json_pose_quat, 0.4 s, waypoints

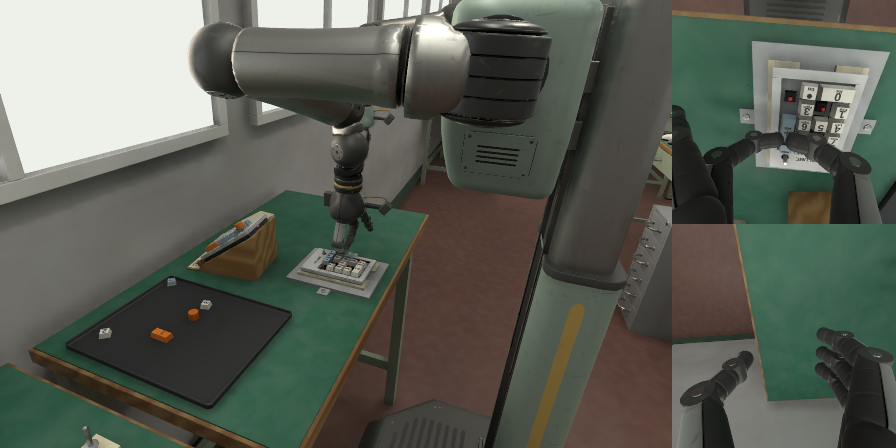R 414 -335 172, -1 0 -100, 1 100 0, 72, tips 0 -45 145, 23 44 147, 0 44 147, -23 44 147. L 326 -7 48, 1 -4 -100, 1 100 -4, 1, tips 0 11 130, 23 -102 130, 0 -8 131, -23 -103 129. Base. Camera 51 759 479, 33 -85 -41, -93 -38 3
{"right": {"position": [0.414, -0.335, 0.172], "rotation": [0.003, -0.003, -1.000, 0.001], "gripper": 0.072, "thumb": [0.000, -0.045, 0.145], "index": [0.023, 0.044, 0.147], "middle": [0.000, 0.044, 0.147], "ring": [-0.023, 0.044, 0.147]}, "left": {"position": [0.326, -0.007, 0.048], "rotation": [0.004, 0.004, 1.000, -0.022], "gripper": 0.001, "thumb": [0.000, 0.011, 0.130], "index": [0.023, -0.102, 0.130], "middle": [0.000, -0.008, 0.131], "ring": [-0.023, -0.103, 0.129]}, "base": [0.000, 0.000, 0.000]}

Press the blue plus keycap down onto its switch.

{"right": {"position": [0.415, -0.334, 0.172], "middle": [0.000, 0.045, 0.146], "ring": [-0.023, 0.045, 0.148]}, "left": {"position": [0.326, -0.007, 0.043], "gripper": 0.000, "thumb": [0.000, 0.007, 0.128], "index": [0.023, -0.100, 0.132], "middle": [0.000, -0.003, 0.130], "ring": [-0.023, -0.101, 0.131]}}
